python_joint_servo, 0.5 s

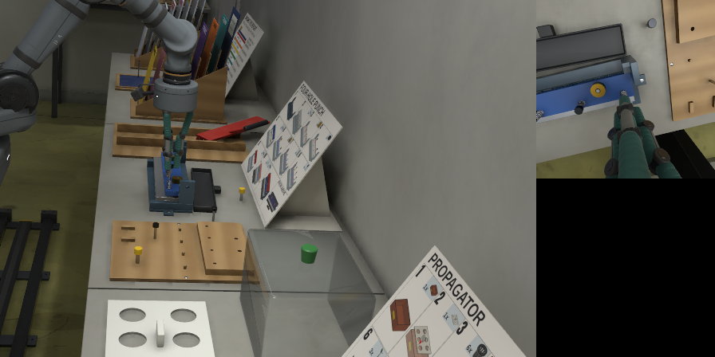R joints -49 36 26 103 -16 59 -33, 516 198 108, 0 0 -100, 50 -87 0, 12. Torso joints 711. Base. Camera 392 -1521 742, 19 92 -35, 98 -16 12
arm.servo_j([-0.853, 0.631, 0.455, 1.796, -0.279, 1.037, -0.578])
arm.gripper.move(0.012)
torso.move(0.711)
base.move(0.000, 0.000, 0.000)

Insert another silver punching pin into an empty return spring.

arm.servo_j([-0.868, 0.652, 0.510, 1.843, -0.241, 0.913, -0.546])
arm.gripper.move(0.003)
